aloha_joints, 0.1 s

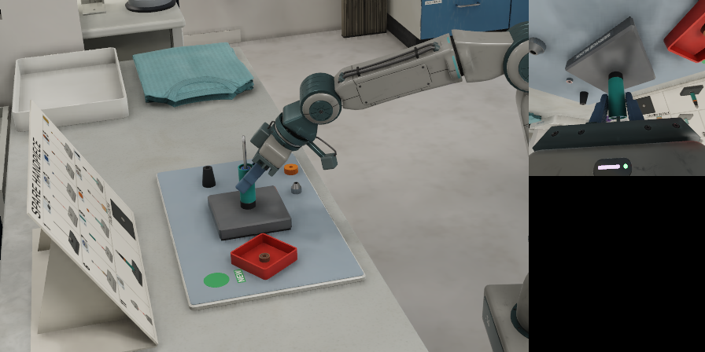R joints 5 8 1 100 -11 34 17, 633 -66 92, 62 -15 -77, 24 97 0, 30. Torso joints 232. Base. Camera 529 1363 852, 4 -88 -47, -100 -2 -5
[0.086, 0.141, 0.014, 1.737, -0.197, 0.586, 0.294, 0.28, 0.232, 0.000, 0.000, 0.000]

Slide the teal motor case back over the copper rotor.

[0.086, 0.141, 0.014, 1.737, -0.197, 0.586, 0.294, 0.37, 0.232, 0.000, 0.000, 0.000]
